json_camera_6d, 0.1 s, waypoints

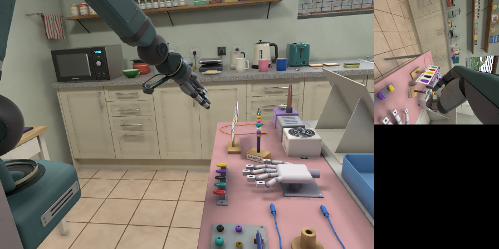R 57 -65 802, 66 73 19, 13 -36 92, 14, tips 15 27 124, 16 67 126, 6 43 74. Base. Camera 452, -7 -94 -32
{"arm": {"position": [0.057, -0.065, 0.802], "rotation": [-0.738, 0.586, 0.335, 0.132, -0.362, 0.923], "gripper": 0.014, "thumb": [0.015, 0.027, 0.124], "index": [0.016, 0.067, 0.126], "middle": [0.006, 0.043, 0.074]}, "base": [0.000, 0.000, 0.000]}

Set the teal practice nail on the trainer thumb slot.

{"arm": {"position": [0.057, -0.066, 0.803], "rotation": [-0.741, 0.581, 0.336, 0.132, -0.365, 0.922], "gripper": 0.014, "thumb": [0.015, 0.026, 0.125], "index": [0.016, 0.067, 0.126], "middle": [0.006, 0.043, 0.075]}, "base": [-0.067, 0.000, -0.001]}
